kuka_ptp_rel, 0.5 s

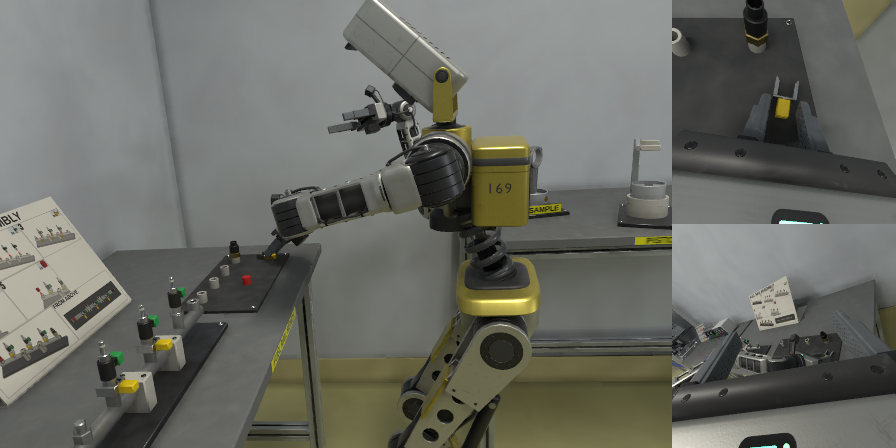R joints 13 41 51 134 -79 82 13, 352 -305 348, 77 63 -7, 58 -74 -34, 110. L joints 74 -6 -95 77 -151 74 84, 524 -139 26, 71 -14 -69, -19 -98 0, 32. Torso joints 386. Base. Camera -28 1153 472, 26 -93 -27, -96 -25 -7

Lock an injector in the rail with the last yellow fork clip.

L: PTP_REL {A1 -0.61, A2 -0.34, A3 -0.39, A4 -1.47, A5 -0.41, A6 -1.15, A7 -0.13}
L: GRIP(0.0)
